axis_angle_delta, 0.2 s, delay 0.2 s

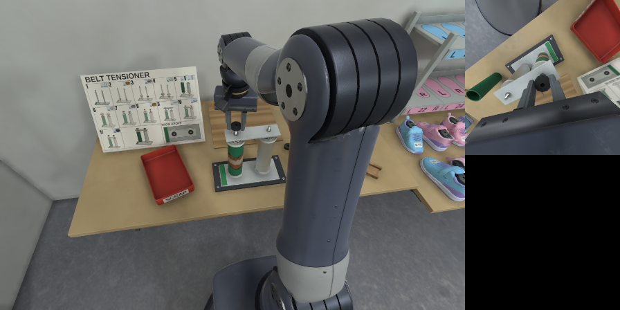R 501 64 261, 0 -1 -100, 23 97 -1, 30. Base. Head -8 51. Camera 17 143 729, 62 -9 -78, -14 -99 0

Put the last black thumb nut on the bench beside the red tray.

position: 3.1 4.8 2.3; rotation: -0.01 0.00 -1.00 11.9; gripper: 2.0
base: 0.0 0.0 0.0
head: -0.1 -0.1
